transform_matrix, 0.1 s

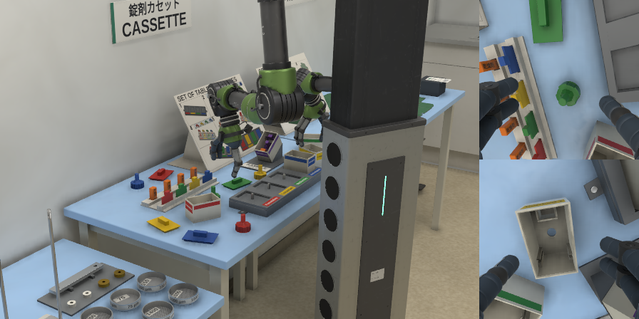R 489 -213 92, 5 4 -100, -9 99 4, 82, tips 0 -50 146, 12 49 147, -12 49 147. L 339 208 121, 32 0 -95, -94 -15 -32, 82, tips 0 50 146, 12 -49 147, -12 -49 147. Base. Camera -1414 1069 860, 83 -43 -35, -46 -89 0
right matrix: -0.995 -0.092 0.047 0.489 -0.090 0.995 0.044 -0.213 -0.051 0.039 -0.998 0.092; gripper: 0.082; thumb: 0.000 -0.050 0.146; index: 0.012 0.049 0.147; middle: -0.012 0.049 0.147
left matrix: 0.141 -0.937 0.320 0.339 -0.989 -0.149 0.000 0.208 0.047 -0.317 -0.947 0.121; gripper: 0.082; thumb: 0.000 0.050 0.146; index: 0.012 -0.049 0.147; middle: -0.012 -0.049 0.147
base: 0.000 0.000 0.000

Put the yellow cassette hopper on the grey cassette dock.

right matrix: -0.988 -0.153 0.000 0.485 -0.153 0.988 0.004 -0.221 0.000 0.004 -1.000 0.086
left matrix: 0.065 -0.968 0.242 0.299 -0.998 -0.062 0.018 0.268 -0.002 -0.242 -0.970 0.109
